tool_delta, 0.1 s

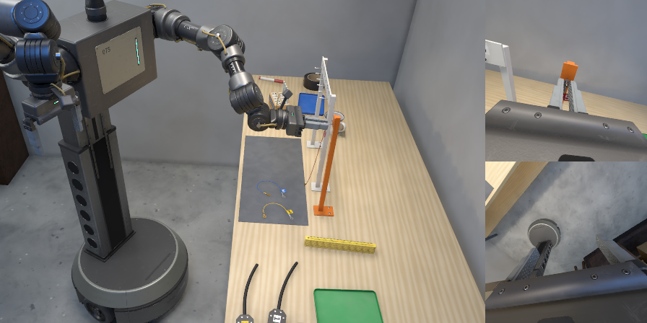R -418 634 890, 0 100 0, -50 0 -87, 110. L 282 779 1205, 99 11 -1, -1 0 -100, 11. Base. Camera 1157, 2 61 79, 100 -3 0

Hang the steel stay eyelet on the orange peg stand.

R500500500 L500500506500500500497 B500500500
